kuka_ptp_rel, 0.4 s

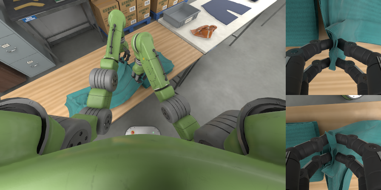R joints -28 -12 93 36 110 165 8, 444 20 989, -4 6 -100, -60 80 8, 3, tips 18 -10 144, 18 9 144, -18 9 144, -18 -10 144. L joints -7 26 64 21 58 -150 14, 606 147 988, -4 6 -100, -60 80 7, 2, tips 19 11 144, 18 -7 143, -18 -8 143, -18 9 144. Torso joints 697. Base. Head 0 66. Camera 92 3 1520, 41 0 -91, 0 -100 0

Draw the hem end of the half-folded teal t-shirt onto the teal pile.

R: PTP_REL {A1 0.50, A2 0.15, A3 -0.25, A4 0.00, A5 0.31, A6 -0.12, A7 -0.29}
R: GRIP(0.0)
L: PTP_REL {A1 -0.28, A2 0.75, A3 -0.89, A4 -0.12, A5 -0.36, A6 0.30, A7 0.00}
L: GRIP(0.0)
SET_base({forward 40.1, left -49.5, turn_left 0.79})
